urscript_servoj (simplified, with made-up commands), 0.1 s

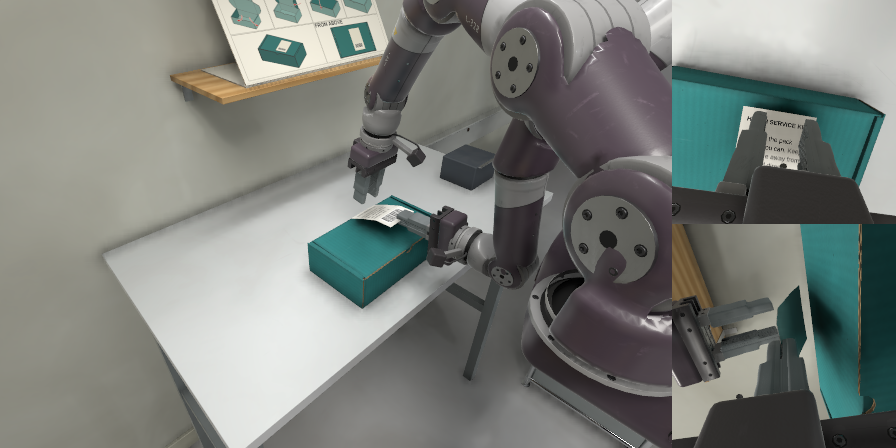R joints -46 46 73 71 45 -93 97, 441 -25 1021, 100 1 -6, -6 -1 -100, 0. L joints -25 58 -1 82 -8 31 33, 545 -19 1039, 18 0 -98, 2 -100 1, 30. Torso joints 882. Base. Camera 56 512 1466, 61 -55 -58, -68 -74 -2
right: servoj([-0.7969, 0.8012, 1.2694, 1.2422, 0.7819, -1.6306, 1.6848])
right: rq_move(254)
left: servoj([-0.4366, 1.0174, -0.0096, 1.4304, -0.1433, 0.5431, 0.5738])
left: rq_move(174)
set_torso([0.882])
set_base([0.000, 0.000, 0.0000])

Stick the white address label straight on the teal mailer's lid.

right: servoj([-0.8299, 0.8036, 1.2798, 1.2457, 0.8226, -1.6272, 1.7026])
right: rq_move(255)
left: servoj([-0.4372, 1.0158, -0.0073, 1.4347, -0.1447, 0.5382, 0.5760])
set_base([0.000, 0.000, 0.0001])
